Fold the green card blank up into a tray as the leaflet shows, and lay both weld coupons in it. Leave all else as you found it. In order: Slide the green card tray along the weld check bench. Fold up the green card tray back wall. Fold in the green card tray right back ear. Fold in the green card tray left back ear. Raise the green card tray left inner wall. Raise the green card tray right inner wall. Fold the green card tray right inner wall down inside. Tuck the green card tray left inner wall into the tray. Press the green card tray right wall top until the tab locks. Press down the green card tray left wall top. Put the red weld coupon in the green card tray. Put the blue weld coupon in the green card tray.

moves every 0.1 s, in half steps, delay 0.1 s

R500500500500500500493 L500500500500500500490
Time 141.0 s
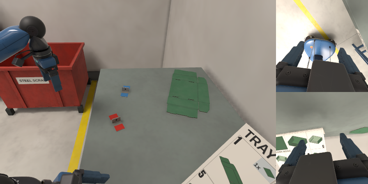C537 R486611288576562522469504595094e363579261 L412600392500600500572500430094e344566360

R493500510488490499500 L500500508501502498500
R483500529471474494479 L499500518502506494474
R472498552455458491500 L496502530503510488500
R461498570441444489473 L495504540504512487460
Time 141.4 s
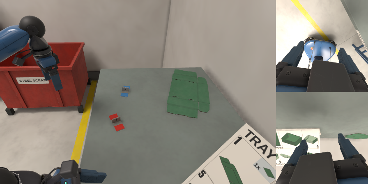C537 R483611293574563523457519588077e362579260 L412601395503600501569498428087e343567360

R455498585437438488500 L495506544504512487473
R452498594441440487483 L497506545506512485474
R450500600445440488500 L497506545506512485500
R449500606448442491485 L495506544506514485488
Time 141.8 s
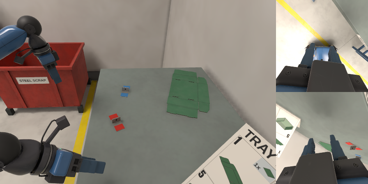C537 R473611312569567525430557542042e364579256 L411602405515599504562494422040e339568362

R447500612452444492500 L495508544506514485500
R443502617457444492491 L495510544506512485492
R443504619459444492500 L495510544508512486500
R443504619459444490497 L495510544508512486497
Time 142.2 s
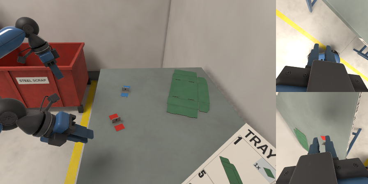C537 R461611337563572528428568487020e373580259 L411604415526596506553491415019e335569364

R443504619461442491500 L495512544508512488500
R445504617462442489500 L496514543508512488500
R446506615462440487500 L494514542508512488500
R446506615462438487500 L494514542508512488500
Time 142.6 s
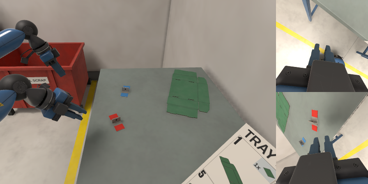C537 R449612363557576531451562438017e381580271 L410607425536593509543492410016e331570367

R447506612463438485500 L496516543508512488500
R448508608463436483500 L496516543508512488500
R449508604461434483500 L495518540510510488500
R450510602462432481500 L495520540510510488500
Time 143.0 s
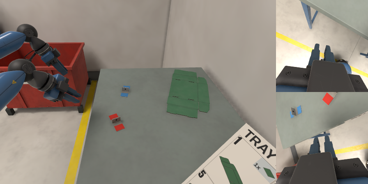C537 R437614388551579534497541409017e385576289 L409610434546588510534494406016e329570370

R448512600464430479500 L495522538510512488500
R448512600464430479500 L495524538509512490500
R454510587468438480500 L495522532509510492500
R464510567475450485500 L497518526508508494500
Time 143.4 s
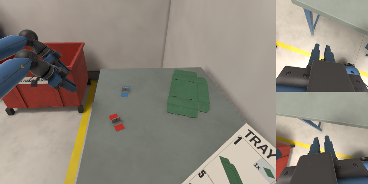C537 R426616410546581536549511414017e385568308 L408616443553584512525498403016e327569373

R476508539486468490500 L497510516506504495500
L498502506
R498498499 L501500498500500500500
L501498496
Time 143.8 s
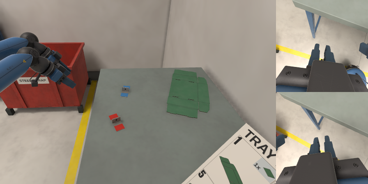C537 R421618418544582537565500424017e385563317 L407618446556582513522500403016e326569374

hold
hold
B502501498
B505502496
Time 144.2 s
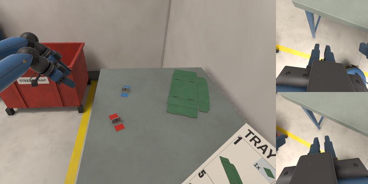C537 R422618418544582538565500424017e385563317 L407618446556582513522500402016e326569374

B507503494
B509504493
B512504491
B514505489
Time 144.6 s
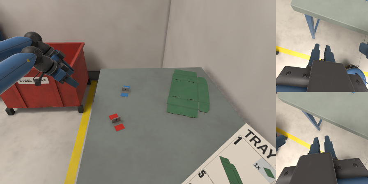C537 R426618419544582537564500423017e386563318 L412618448556582512520500402016e329569377

B515506487
B517507486
B519508484
B521509482
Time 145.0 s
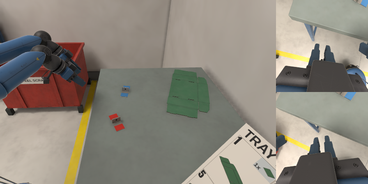C537 R434618422546582535560500420017e390563323 L422618451557582509516500401016e336569384

B523509481
B525509480
B527510478
B528511477
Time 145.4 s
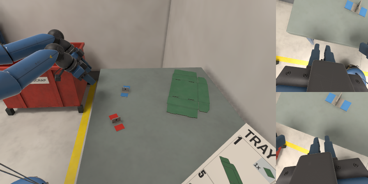C537 R447618425548582532555500417017e397563329 L436618455557582506510500401016e346569393

B529511476
B531512475
B532512474
B532512474
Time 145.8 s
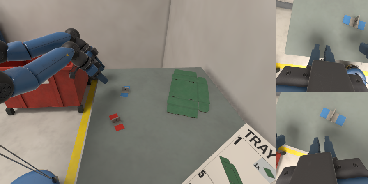C537 R463618429550582528549500413017e405563336 L454618459557582501503500400016e359569404

B533513473
B534513472
B535513471
B535513471
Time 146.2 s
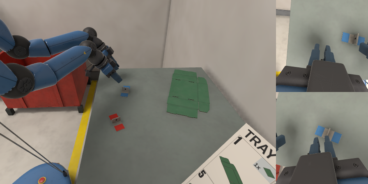C537 R481618431553582524541500409017e416563344 L475618462557582496494500400016e376569415

B536514471
B536514471
B536514471
B535513471
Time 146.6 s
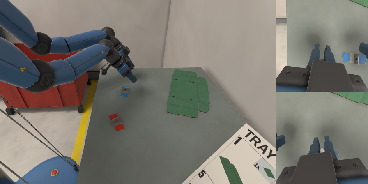C537 R501618432554582519533500405017e428563351 L498618463557582491485500401016e394569425

B535513471
B535513471
B534513472
B533513473
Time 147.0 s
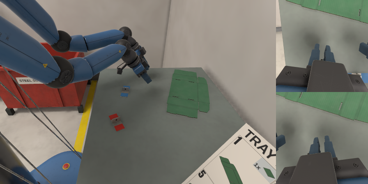C537 R520618431556582514524500403017e440563356 L520618462556582486476500403016e413569434

B533513473
B532512474
B531511475
B529511476
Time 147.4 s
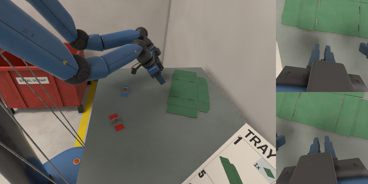C537 R538618428557582509516500401017e452563361 L540618460554582482468500405016e432569440

B528511477
B526510478
B525510480
B523509481
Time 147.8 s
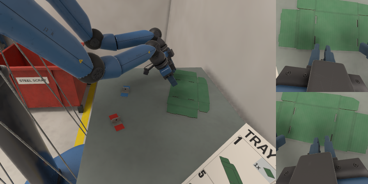C537 R553618425557582505509500400017e463563364 L557618456553582478461500408016e448569444

B521508482
B519508484
B518507486
B516506487
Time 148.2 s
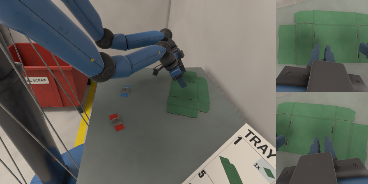C537 R564618422558582502504500400017e471563365 L570618453552582475457500410016e461569447

B513505489
B511505491
B509504493
B507503494
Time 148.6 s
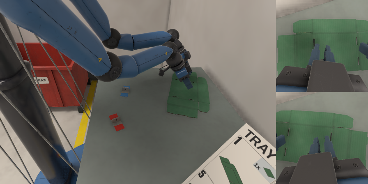C537 R570618419558582500500500400017e476563366 L578618450551582473454500411016e469569448

B505502496
hold
hold
hold
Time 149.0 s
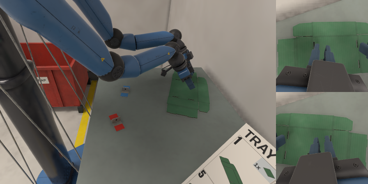C537 R572618419558582500499500400017e478563367 L580618449550582473453500412016e472569449

R501520497 L504520498499502498500
R505544497499502498500 L507544497499504498500
R508550498499504498500 L510550498
R506542499 L510542498499502498500
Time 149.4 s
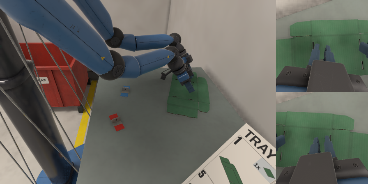C537 R573624418558581499498500400017e479562367 L581624449551582472451500413016e473568449

R504534498 L505532497
R499528498501502497500 L500526500
R497518499 L500518500
R497512499500500500500 L497512499
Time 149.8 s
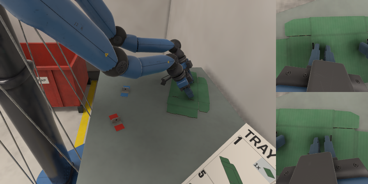C537 R574632418559581498497500400017e481560369 L582632449551581471451500413016e476566449

R496506495500498500500 L493508494
R489508490501496502500 L484508490500498500500
R479508479499494503500 L471508480501496502500
R468508469498492501500 L458508471499492503500
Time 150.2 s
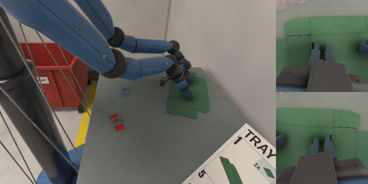C537 R572632417559580500499501400016e480561368 L580632448553580472452501412016e474567449

R456508457500490500500 L445508462499490503500
R450508448499488503500 L434508453501488502500
R443508443499486503500 L425508447501486502500
R438508438499486503500 L418510443499486503500
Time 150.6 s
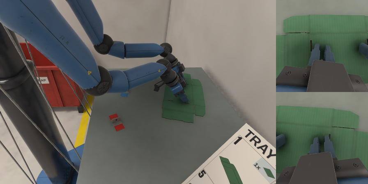C537 R563632408559580505507500400017e469571357 L568632439555580477460501408016e460574444

R436508437499484503500 L415510440499484503500
R434508438499482503500 L412510439499484503500
R434508438498482501500 L412510439499484503500
R436508439498484501500 L416510442499484503500
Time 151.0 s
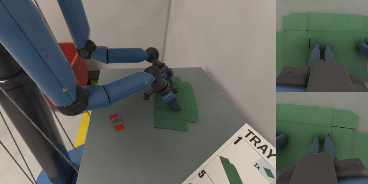C537 R549632395558580512520500402017e453578343 L551632427558580483472501404016e440580439

R441508444499486503500 L422510446500486504500
R446508450499488503500 L429510451500488504500
R455508459499490503500 L439510460499490503500
R463508467499490503500 L450508468499492503500
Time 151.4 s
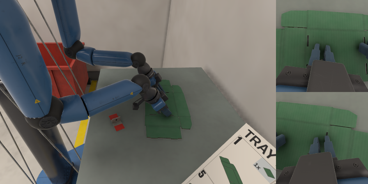C537 R537632384557580519530500405017e438580332 L535632416559580490482500402016e424580440

R473508475 L465510477500494504500
R483508483497496503500 L480510485500496504500
R491508491 L488510492
hold
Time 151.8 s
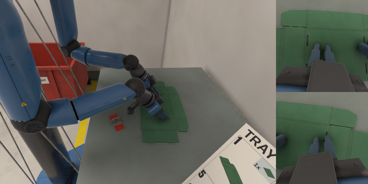C537 R532632380556580521535500406017e431580328 L529632412560580492486500401016e419580442

hold
R500498500499502503500 L496500495502502504500
R508488503500504504500 L494492496503504503500
R531480496501508511500 L493482510503514503500
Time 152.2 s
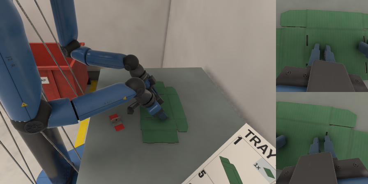C537 R532632380556581520534500406017e431580328 L528632411559581492485501401016e419580443

R557478485499514518500 L490476527503524505500
R582486477494520529500 L485480544501538506500
R598492474489524543500 L481486553497550508500
R596494497488522545500 L482490528495548504500
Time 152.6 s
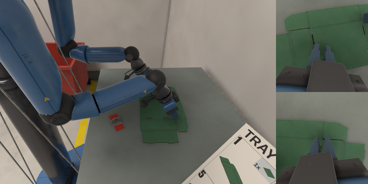C537 R547628377542590512522503402017e445580335 L525627418552583480463501407016e416579442

R579498536491520542500 L486496484498540501500
R551500567492514535500 L490500450500526500500
R526498580495508527500 L493500428499514498500
R513500584497504521500 L494500421499510498500
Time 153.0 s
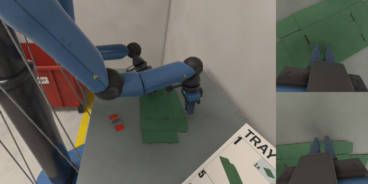C537 R562628386515599501509500400017e478569350 L523626413544583466441499420016e417579440

R509500577498502519500 L495500427499508498500
R506500546 L498500457
R502500514 L500502487
hold
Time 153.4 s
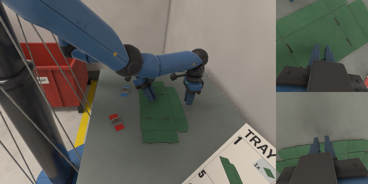C537 R564628399504600500507499400017e493555362 L522627401544582464437500422016e419580442

hold
hold
hold
R499508498 L500510500
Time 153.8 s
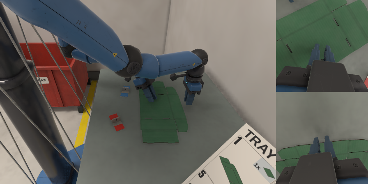C537 R564628399504600500507500400017e493555362 L522627401544582464437499422016e419580442

R499516498 L500522496
R497520497 L499524494
R497518497 L500520496
R497518497502500499500 L499518498
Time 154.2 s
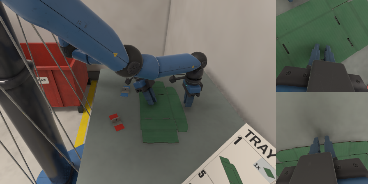C537 R564631399504600500507500400017e493555362 L522631400544582464437499422016e419580442

R499516498 L500514500499498498500
R499510498 L498514501
L498514501501500502500
hold
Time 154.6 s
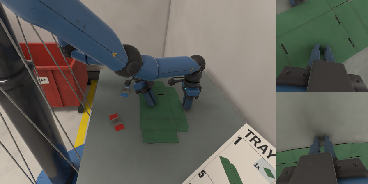C537 R563634398505600501507500400017e493555361 L522632400546581464438500422016e419580442

hold
hold
hold
R491502500 L498516501
R482504499 L498518501
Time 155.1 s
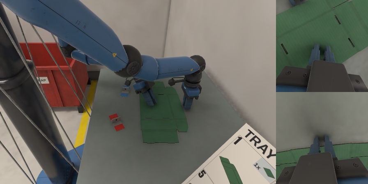C537 R563634398505600501507500400017e493555361 L522632400545581464437500422016e419580442

R485502500
R484504499501500502500
R484504499511500504500
R485502500522500505500
